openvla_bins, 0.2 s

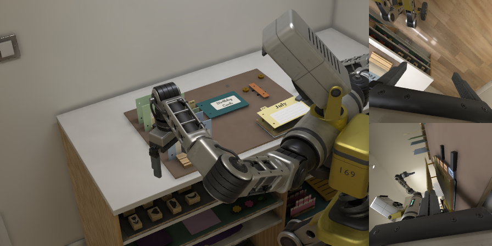R 423 -86 1965, -66 53 -54, 12 78 62, 1. L -35 102 1439, 5 81 59, -60 49 -63, 110. Base. Camera 1172, -5 -81 -59

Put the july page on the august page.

128 133 131 130 131 124 0 128 128 128 128 128 128 255 128 128 128
